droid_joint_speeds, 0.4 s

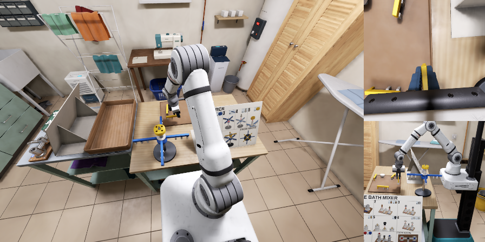R joints -13 40 103 -19 41 -64, 587 70 94, 1 -21 -98, -100 -3 -1, 11. Torso joints 530. Base. Head -9 51. Camera -1 138 756, 62 -10 -78, -16 -99 0

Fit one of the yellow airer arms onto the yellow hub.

[-0.27, -0.30, -0.10, 0.09, 0.36, -0.23, 1.00, 0.000, 0.000, 0.000, 0.000, 0.00, 0.00]
